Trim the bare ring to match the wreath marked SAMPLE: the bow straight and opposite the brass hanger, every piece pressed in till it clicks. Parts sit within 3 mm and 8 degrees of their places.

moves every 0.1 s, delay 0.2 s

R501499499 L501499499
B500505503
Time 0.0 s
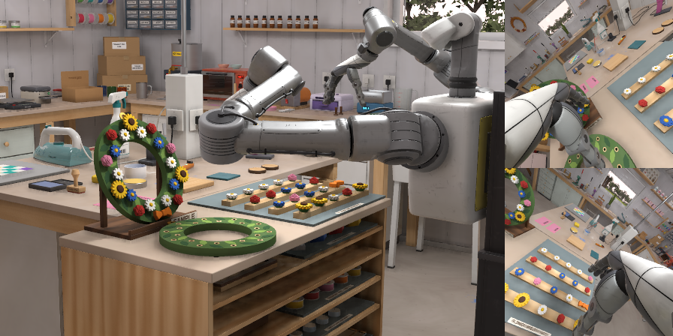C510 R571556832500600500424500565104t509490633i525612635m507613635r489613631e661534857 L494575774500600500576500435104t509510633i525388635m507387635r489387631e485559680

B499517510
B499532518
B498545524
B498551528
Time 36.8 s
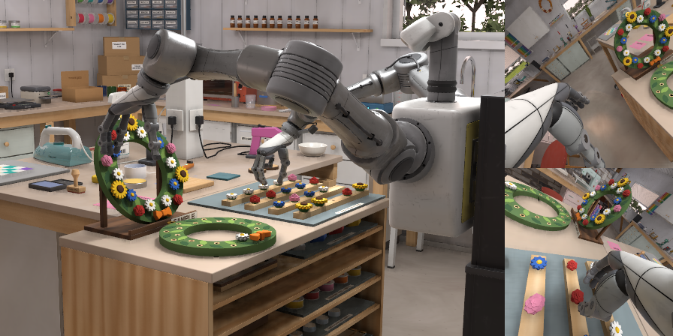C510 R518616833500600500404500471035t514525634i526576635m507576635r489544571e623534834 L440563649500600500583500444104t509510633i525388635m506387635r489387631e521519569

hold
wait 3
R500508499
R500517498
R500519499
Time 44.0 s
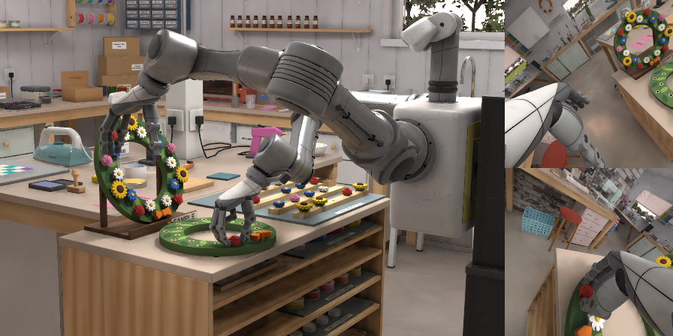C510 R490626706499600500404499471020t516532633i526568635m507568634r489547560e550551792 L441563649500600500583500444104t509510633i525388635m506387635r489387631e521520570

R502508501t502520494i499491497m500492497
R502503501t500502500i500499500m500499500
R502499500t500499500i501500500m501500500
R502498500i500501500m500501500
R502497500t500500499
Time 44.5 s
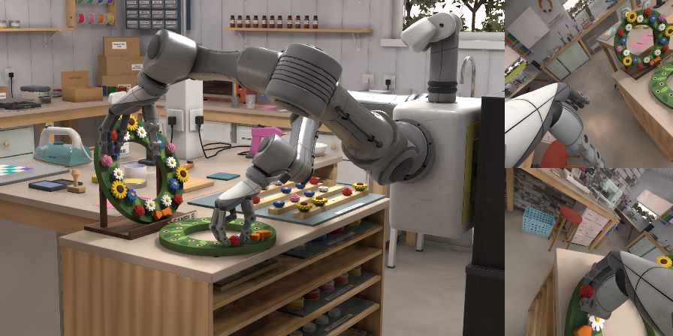C510 R490626706500600500404500471022t515531634i526569635m506569634r489547560e550551792 L440563649500600500583500444104t509510633i525388635m506387635r489387631e521520569

R502493500t500500499i499501500m500501500
R502487500t500498500i500502500m500502500
R502481500
R502478504t499496501i500504500m500504500r500499502
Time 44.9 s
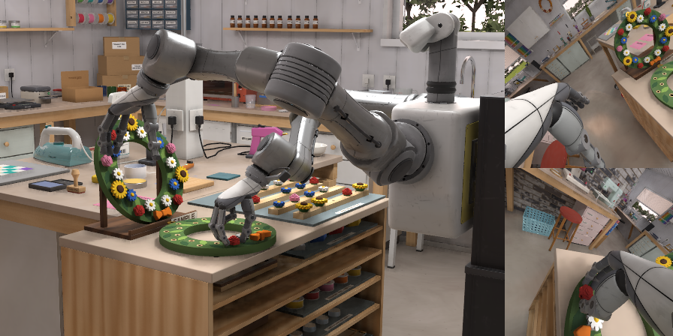C510 R490625706500600500404500471026t515529633i526571635m506571634r489547560e550550792 L440563649500600500583500444104t509510633i525388635m506387635r489387631e521520569

R504479510t499496500i500505500m500505500r500498505e507481507
R508483520500499500500t499497500m500505501r500499506e513482515
R512486534500498500500i500503500r500499506
R515491543500497500500r500499505
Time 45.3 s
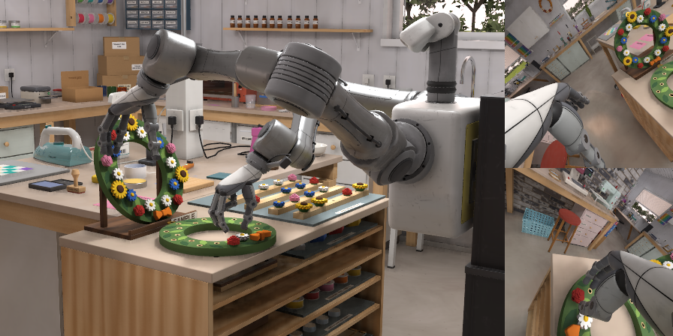C510 R491617707500600500404500471034t514525634i526575635m506575634r489546563e552543794 L440563649500600500583500444104t509510633i525388635m506387635r489387631e521519569

R516495547500497499500r500498504
R516498548500497499500e534493532
R516499549500497500500e537492531
R517500548500497500500
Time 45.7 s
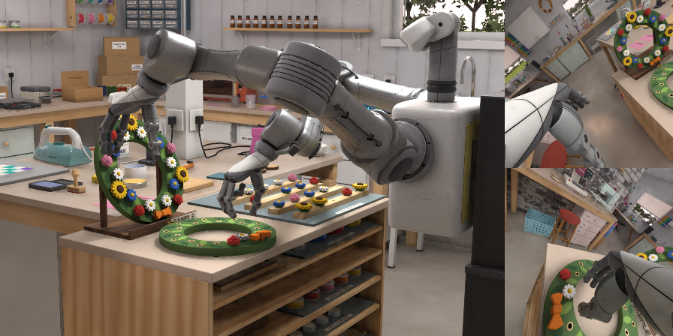C510 R497613724500600500405500468038t514524634i526578635m506578635r489544570e565539808 L440563649500600500583500444104t509510633i525388635m506387635r489387631e521519569

R517500548500498499500
R517500549500498499500
R516499549500497500500
R516499548501497500500e537487514
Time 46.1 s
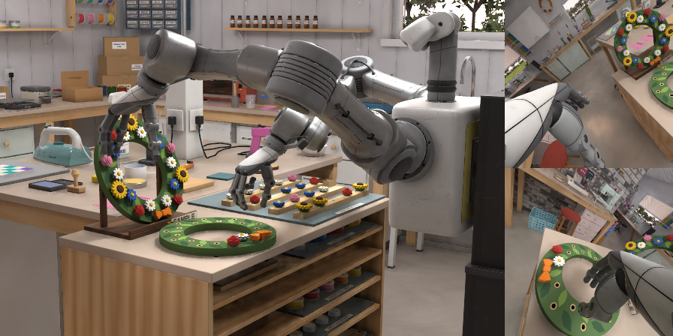C510 R504613746500600500407500464038t514524634i526578635m506578635r489543571e582536821 L440563649500600500583500444104t509510633i525388635m506387635r489387631e521519569

R517499548501498499500e535484510
R517499548500498499500e535483508
R517500548500497500500
R516500549500497500500
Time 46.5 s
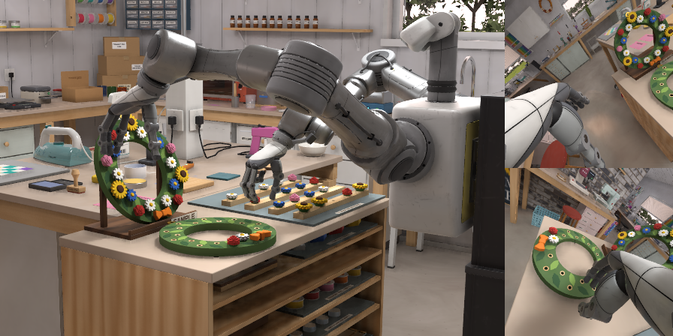C510 R511613767500600500408500460038t514524634i526578635m506578635r489543571e600531828 L440563649500600500583500444104t509510633i525388635m506387635r489387631e521519569

R516500549500498499500
R516501546501498499500
R514504542501498500500
R512506533501498499500
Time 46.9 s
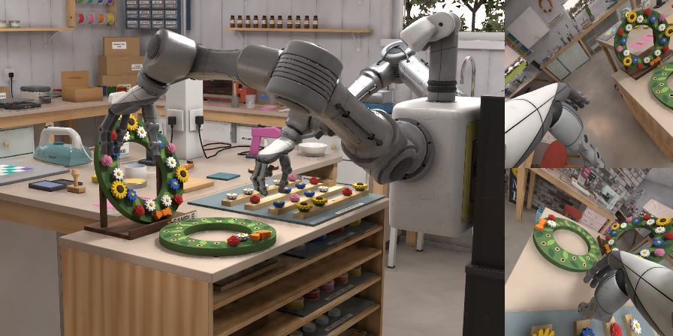C510 R518613788500600499410499456038t514524634i526578635m506578635r489543571e614525830 L440563649500600500583500444104t509510633i525388635m506387635r489387631e521519569

R508506521501498499500e504502501
R505504511e500501500
R502501504
hold
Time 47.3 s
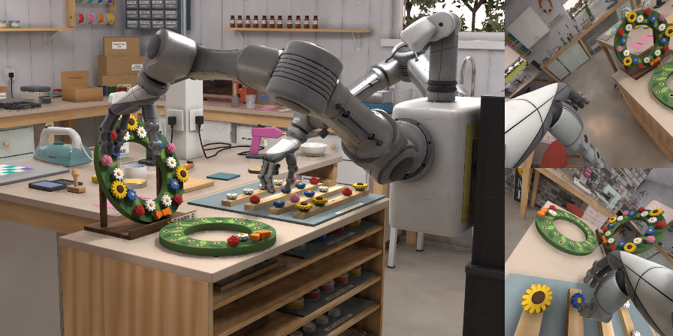C510 R522615802500600500411500454038t514524634i526578635m506578635r489543571e621525831 L440563649500600500583500444104t509510633i525388635m506387635r489387631e521519569

R501499499500500500500
hold
hold
R501500500
hold
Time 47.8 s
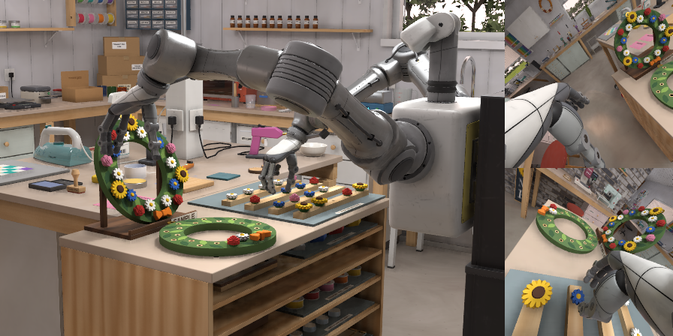C510 R523616804500600500412500453038t514524634i526578635m506578635r489543571e621525831 L440563649500600500583500444104t509510633i525388635m506387635r489387631e521519569

hold
R501508499
R500516498
R499519499
R501517500t500501500i500499500m500499500
R502512499t501504500i500496500m500495500
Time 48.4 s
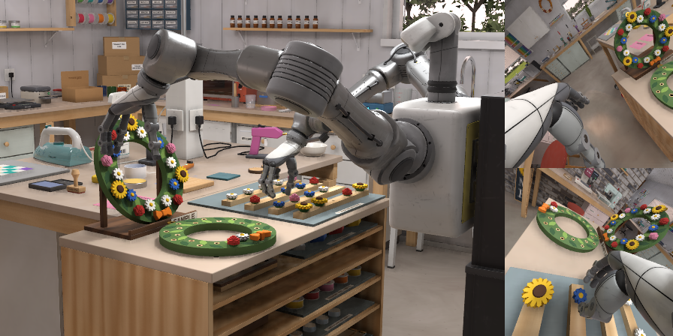C510 R523619803500600500412500453038t514524634i526578635m506578635r489543571e620527831 L440563649500600500583500444104t509510633i525388635m506387635r489387631e521520569

R502506499
R501502500i500496500m500495500
R501500500t500503500i500496500m501495500
Ri500496500m501495500
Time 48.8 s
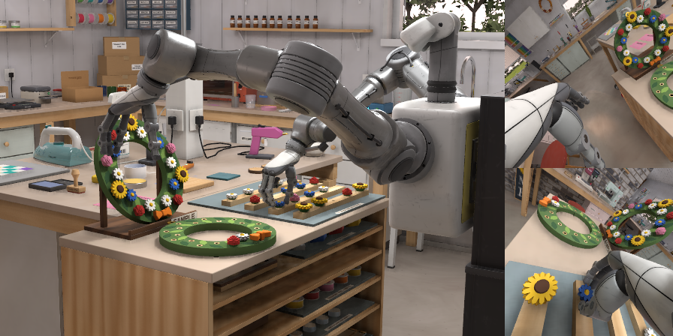C510 R522625803500600500412500453031t515527634i526575635m506574635r489543571e618529832 L440563649500600500583500444104t509510633i525388635m506387635r489387631e521519569

Rt500503500i500496500m500501500
Rt500505499i499498499m499497498
R502499500t501518495i498492498m499490496r500501498
R502494500t502524493i498489497m500487496r500500497
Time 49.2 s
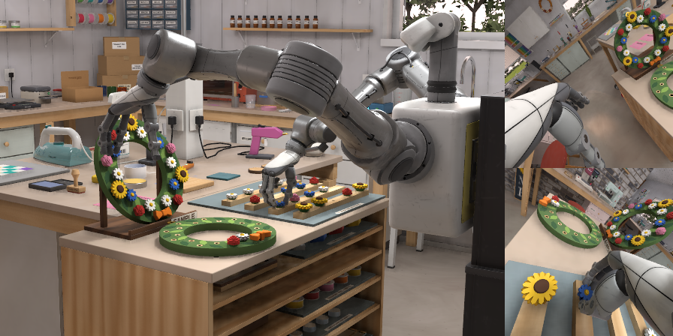C510 R522625803500600500412500453027t515528634i526571635m507571636r489543571e618530832 L440563649500600500583500444104t509510633i525388635m506387635r489387631e521519569

R501488500t502522493m500489496r500500497e500492498
R501481499t502522493i499488496m500488495r500500497e502489497
R501476498t502522493r500500497e504489497
R498476492t501522493r500500497
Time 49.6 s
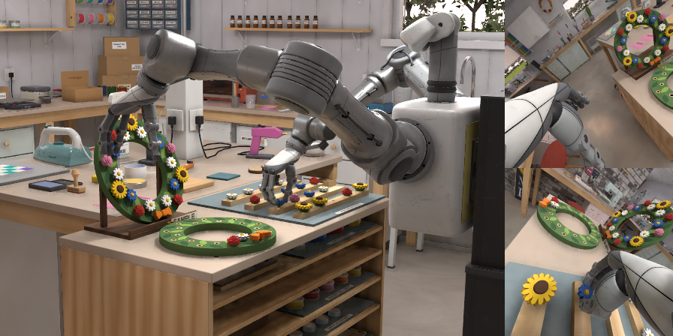C510 R522623803500600500412500453024t515531634i526571635m507570635r489544568e618528832 L440563649500600500583500444104t509510633i525388635m506387635r489387631e521519569

R494480484t502523493i498489497r500501497
R488486470t502523493r500501497
R482489458t502523493r500501497
R479494451t502523493e464496490
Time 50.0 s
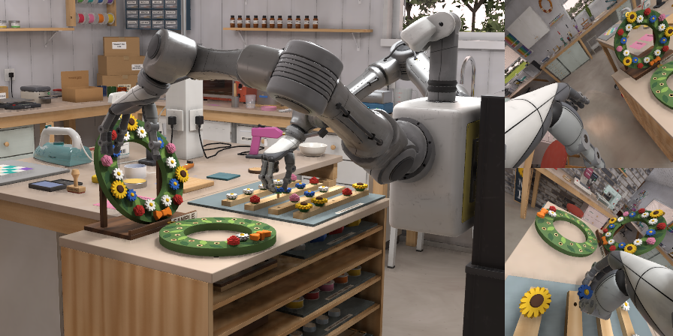C510 R521614801500600500412500453023t515530634i526570635m507569635r489544565e619523830 L440563649500600500583500444104t509510633i525388635m506387635r489387631e521519569

R479497448t502526491i498487496m499486495r500501498
R479499448t502529489i497485495m499485494
R479500449t503533487i497484495m499483493r500501499
R479500450t503532487
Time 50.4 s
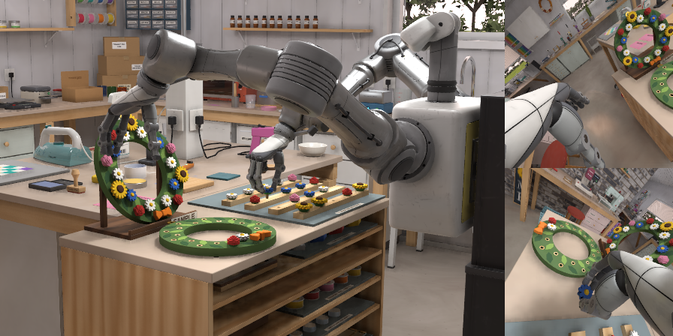C510 R512610780501600501412501453023t515530634i526571635m507569635r489545561e605521826 L440563649500600500583500444104t509510633i525388635m506387635r489387631e521519569

R478499449t503532488e458511483
R478499449t503532487i498483494e457510479
R479499448t503532487e458509476
R479500449t503532487e459509473
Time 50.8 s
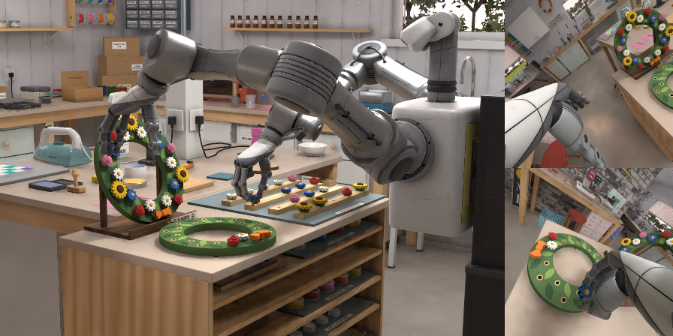C510 R501611757501600500411501453023t515531634i526571635m507569635r489546560e587526821 L440563649500600500583500444104t509510633i525388635m506387635r489387631e521519570

R479500449t503532488
R479500450t503532488
R479501450t503532487
R481504454t503532487e467510465
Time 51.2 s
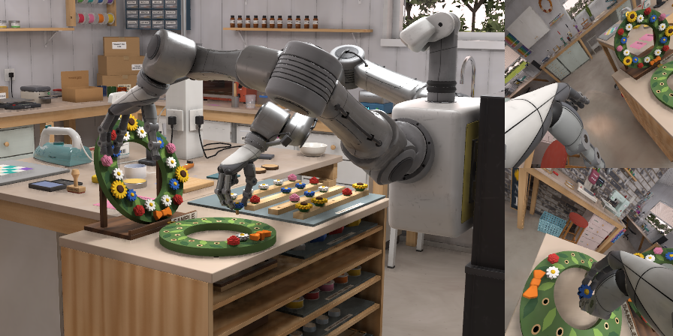C510 R491611735501600500412501453022t515531634i527570635m507569635r489546560e569529809 L440563649500600500583500444104t509510633i525388635m506387635r489387631e521519569

R484507461t503532487e472510467
R489507473t503532488
R495506485t503532488
R499503495t502529489i497485495m499485493
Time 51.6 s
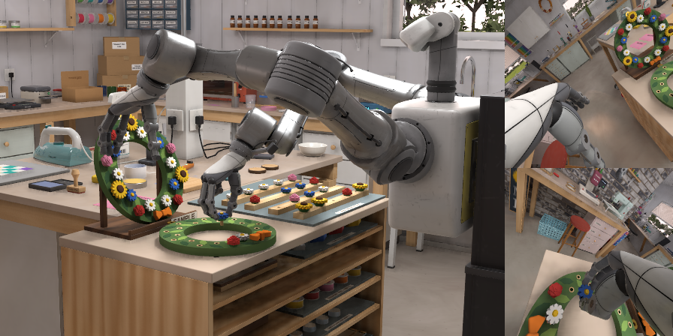C510 R482613715501600500412501453022t515531634i527570635m507569635r489546560e555533794 L440563649500600500583500444104t509510633i525388635m506387635r489387631e521519569

Rt501522493i497489497m499488495r500501500
R501500501t501522493
Rt501522493
Rt501522492
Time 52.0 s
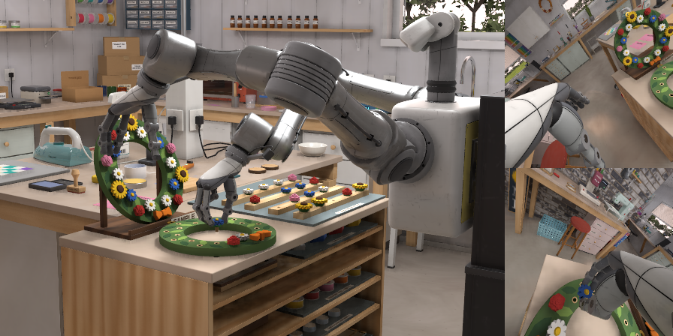C510 R480615711500600500412500453023t515531634i526571635m507569635r489547560e552535791 L440563649500600500583500444104t509510633i525388635m506387635r489387631e521519570

Rt501522492
Rt501522493
R502499502t501522493
Rt501522493
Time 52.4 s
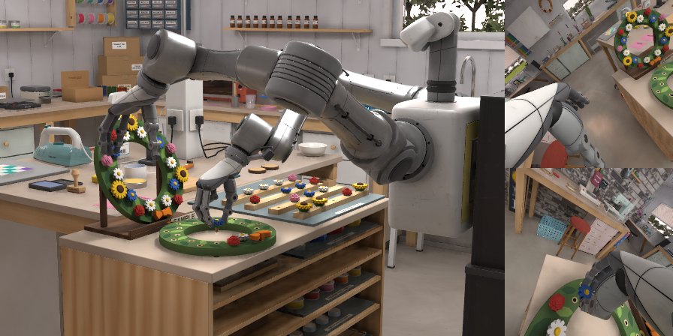C510 R480615711500600500412500453023t515531633i526571635m506569635r489547560e552535791 L440563649500600500583500444104t509510633i525388635m506387635r489387631e521519569

Rt501522493
Rt500522493
Rt500522493
Rt500522493
Rt500522493
Rt500522493
Rt500522493
Rt500522493
Rt500522493
Rt500522493
R501503500t500522493
R501510500t500522493
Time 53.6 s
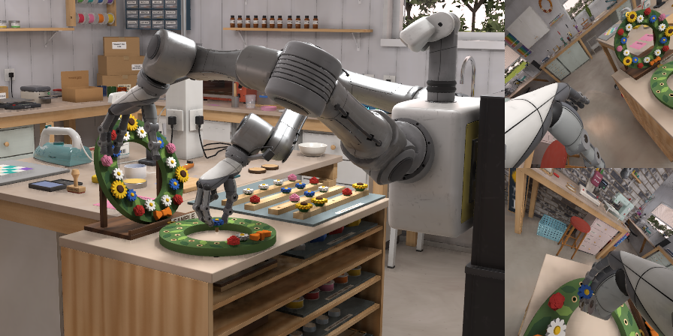C510 R480615711500600500412500453023t515530633i526571635m506569635r489547560e552535792 L440563649500600500583500444104t509510633i525388635m506387635r489387631e521519569

R501514500t500522493
R501514500t499522493
R502512500t499522493
R502510500t499522493
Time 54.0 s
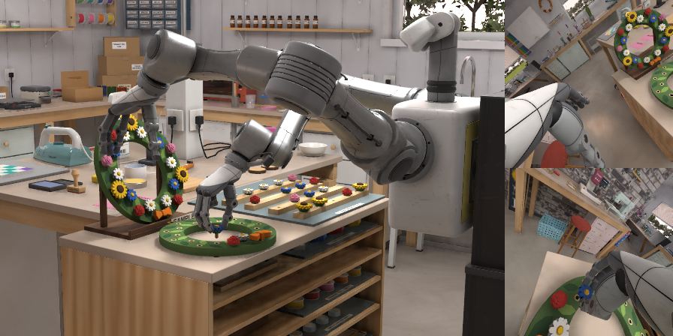C510 R480620711500600500412500453023t515530633i526571635m506569635r489547560e552539792 L440563649500600500583500444104t509510633i525388635m506387635r489387631e521519569

R502510500t499522493
R502512500t499522493
R501512500t499522493
R501511500t499522493m500489496
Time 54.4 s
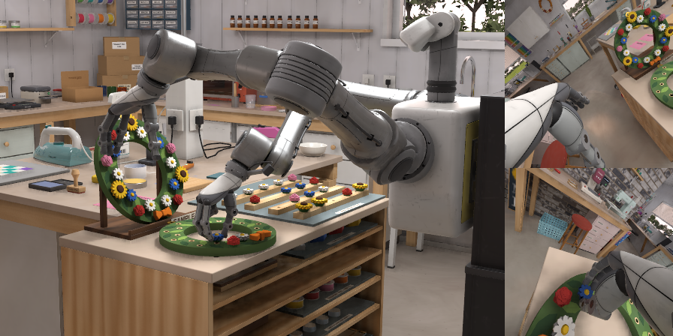C510 R480624711500600500412500453023t515530633i526571635m506569635r489547560e551544792 L440563649500600500583500444104t509510633i525388635m506387635r489387631e521519569

R502512501t499526491i498487496m500488496
R502511501t503530489i498486495m500486494
Rt503533488i498484495m499484494
Rt503533488m499484494
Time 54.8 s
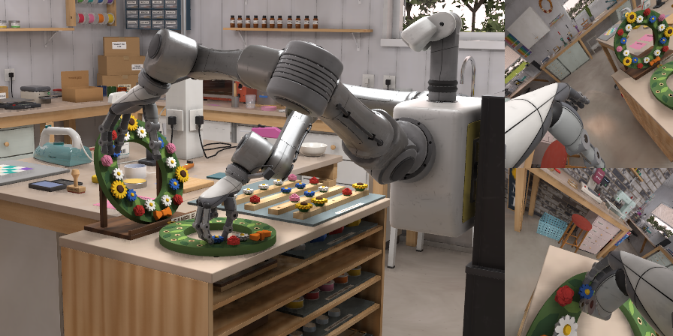C510 R480626711499600500412499453023t515530633i526570635m507568634r489547560e550547792 L441563649500600500583500444104t509510633i525388635m506387635r489387631e521519570

Rt503533488
R502508501t501517495i498492498m500492497
R502502501t500499500i499500500m501500500
R502499501i500501500e499494497
R502499501m500501500e500495499
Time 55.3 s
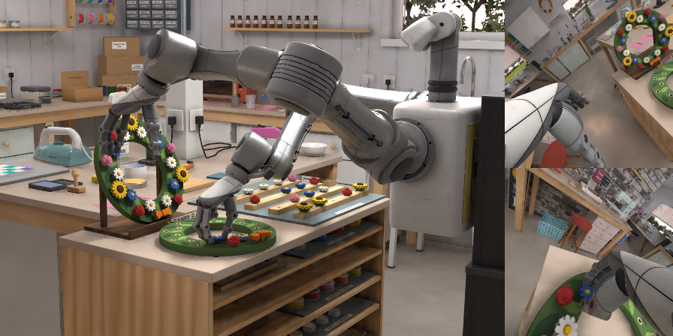C510 R480626711499600500412500453023t515530633i526570635m506569634r489547560e550546792 L440563649500600500583500444104t509510633i525388635m506387635r489387631e521520569

R502496501t500500499i500501500
R502492501m500501500
R502487500t500498500i500502500m500502500
R502480500i500502499m500502499
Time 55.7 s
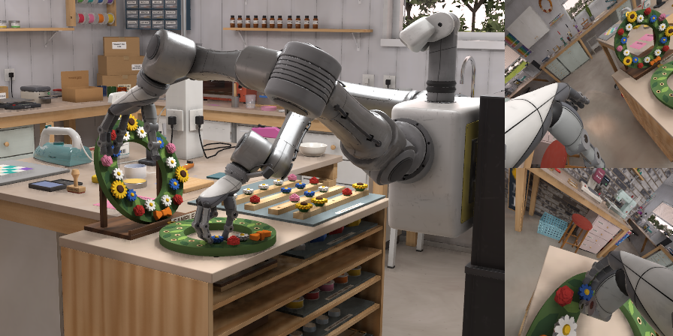C510 R480625711500600500412500453027t515528633i526572635m506571635r489547560e551545792 L440563649500600500583500444104t509510633i525388635m506387635r489387631e521519569

R503477504t499496501i500504500m500505500r500499502
R504478512m500505501r500498505
R507483525i500503501r500499506
R511487539m501502500r500499506
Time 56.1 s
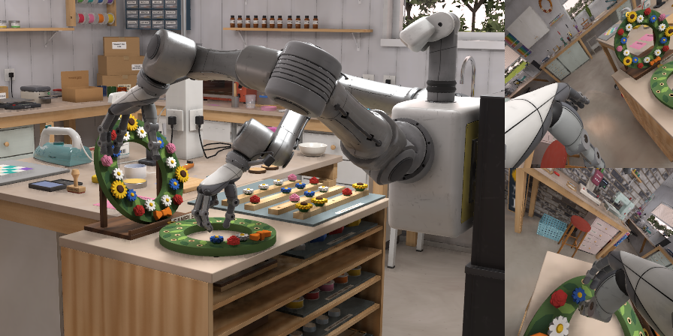C510 R480618711500600500412500453032t515526633i526575635m506574634r489547561e552539792 L440563649500600500583500444104t509510633i525388635m506387635r489387631e521519569

R514491549500501500500r500499505e527487529
R515496553m500501500r500498504e530487529
R516499554500501499500r500499503
R516500554500501499500
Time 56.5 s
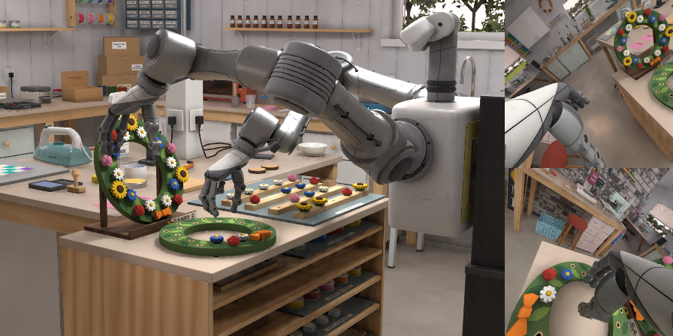C510 R485612730499600500411499454038t514524634i526578636m507578635r489544569e562533803 L440563649500600500583500444104t509510633i525388635m506387635r489387631e521519569

R515499554
R515499554500501500500
R515499554e531487516
R515500554501501499500e528486512
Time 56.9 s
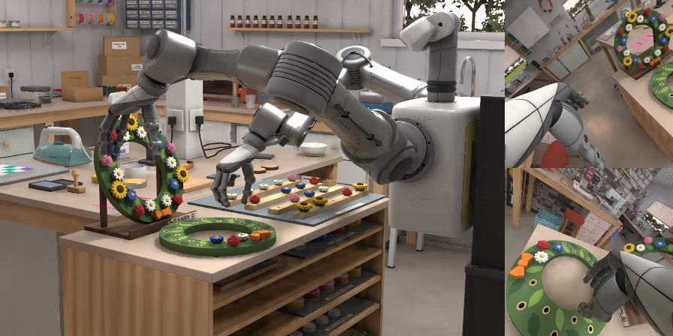C510 R491612750500600500411500455038t514524634i526578636m506578635r489544571e577530816 L440563649500600500583500444104t509510633i525388635m506387635r489387631e521519569

R515499554501501499500e527487510
R515500554e526489509
R515499554500501500500e525492508
R515499554500502500500
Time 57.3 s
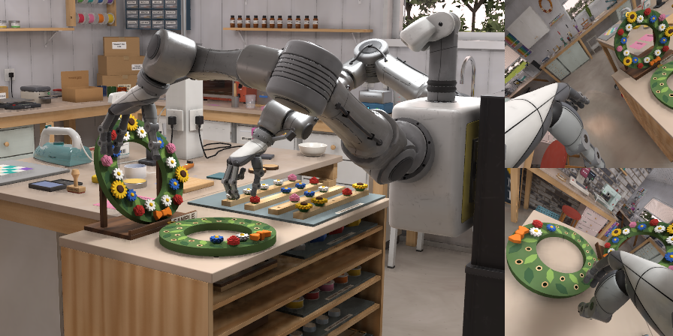C510 R498612777500600500410500456038t514524634i526578636m506578635r489544571e591525822 L440563649500600500583500444104t509510633i525388635m506387635r489387631e521519569

R515499555
R516500554501501499500
R516500554
R515499554e520515510
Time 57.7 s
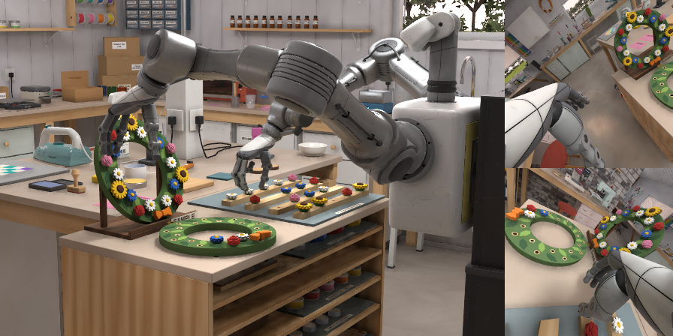C510 R503612798499600499409499458038t514524634i526578636m506578635r489544571e604524827 L440563649500600500583500444104t509510633i525388635m506387635r489387631e521519569

R515499554500501500500e517514508
R515499554e514515507
R515500554501501499500
R515499554501501499500
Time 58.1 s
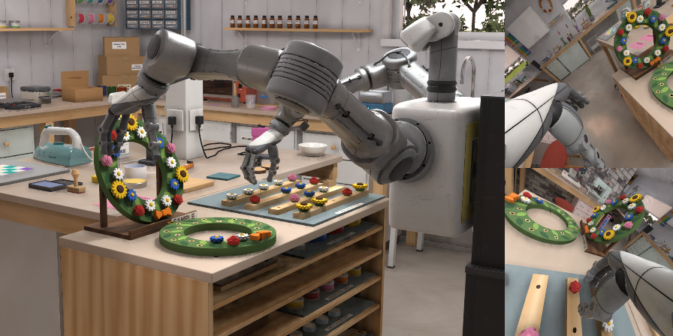C510 R511613825499600499409499459038t514524634i526578636m506578635r489544571e614531832 L440563649500600500583500444104t509510633i525388635m506387635r489387631e521519569

R515499554
R515500554500501500500e499515503
R515500554e495513501
R515500553501501500500e488515502
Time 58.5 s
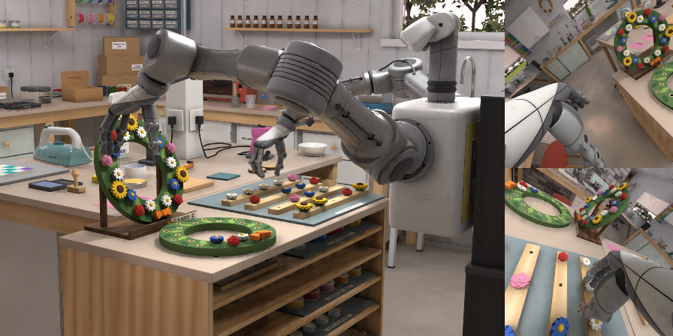C510 R516612845500600500408500460038t514524634i526578636m506578635r489544571e619538834 L440563649500600500583500444104t509510633i525388635m506387635r489387631e521519569

R514502551e485518500
R513505547501502500500e480519500
R510506536e479516499
R507505522
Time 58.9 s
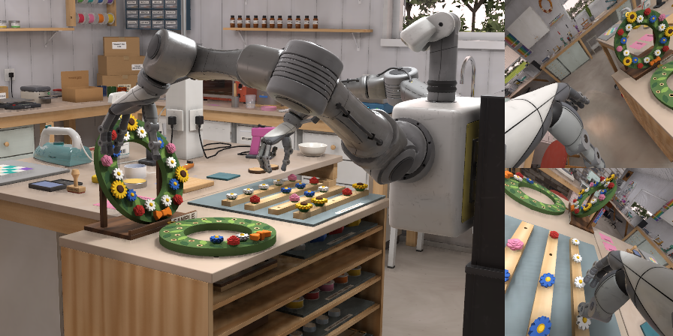C510 R523613871500600499408499461038t514524634i526578636m506578635r489544571e616544835 L440563649500600500583500444104t509510633i525388635m506387635r489387631e521519569

R504504510
R502501503
hold
hold
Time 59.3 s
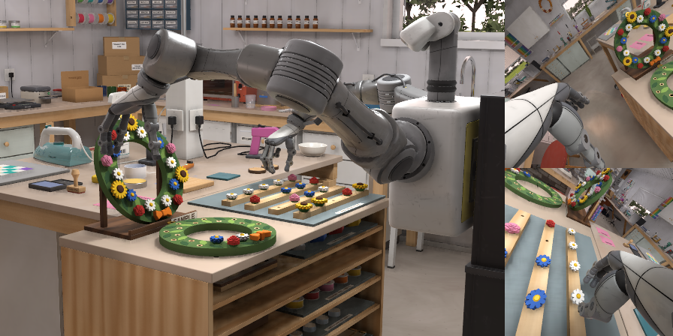C510 R526616880500600500407499462038t514524634i526578636m506578635r489544571e611549835 L440563650500600500583500444104t509510633i525388635m506387635r489387631e522519569

hold
R501499500
hold
hold
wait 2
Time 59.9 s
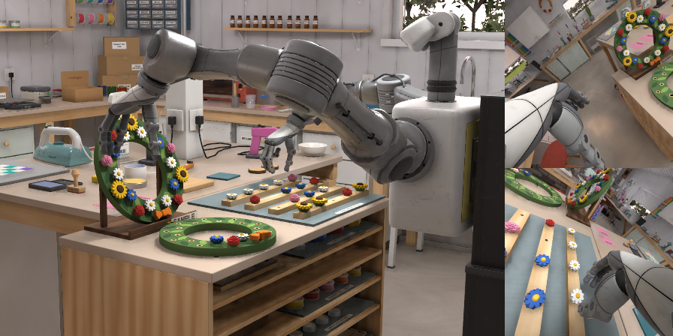C510 R526616880500600500407500462038t514524634i526578636m506578635r489544571e610549835 L440563649500600500583500444104t509510633i525388635m506387635r489387631e521519569

hold
R501499499
R501499498
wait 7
R500508497
R500517497
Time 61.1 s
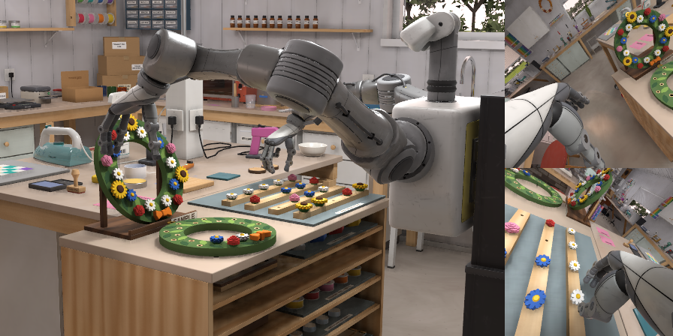C510 R526616880500600500407500462038t514524634i526578636m506578635r489544571e611549835 L440563649500600500583500444104t509510633i525388635m506387635r489387631e521519569

R500519498
R500517499t500501500i500498500m500499500
R501511499500500500500t501504500i500495500m500495500
R502506499i500494500
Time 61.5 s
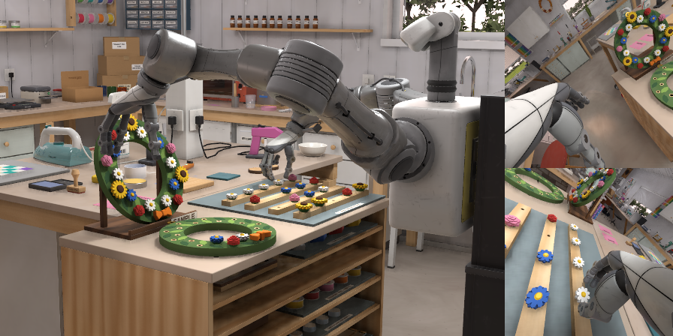C510 R525622879500600500407500462038t514524634i526578636m506578635r489544571e610552835 L440563649500600500583500444104t509510633i525388635m506387635r489387631e521519569

Rt501504500i500494500m500495500
R501500499t500503500i500494500m500495500
Rt500500501i500497500m500495500
Rm501500500
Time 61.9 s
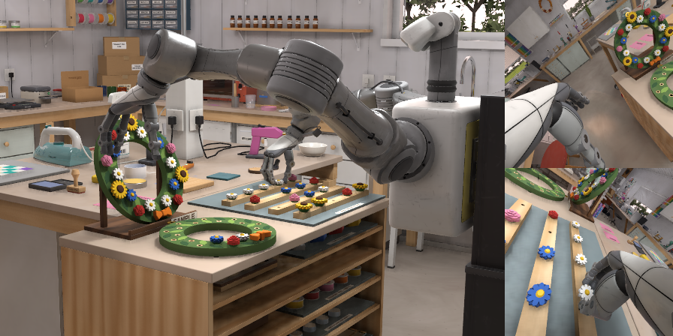C510 R525625879500600500407500462028t515527634i526571636m506572635r489544571e610554835 L440563649500600500583500444104t509510633i525388635m506387635r489387631e522519569

Rt501514497i499493498m500496498r500500499
R502499499t503528491i498487496m499490495r500500497
R502494499t504535486i497482494m499484493
R501487499t503533487r500500497
R501480499t504534487i496479493m500483494r500500497e496489499
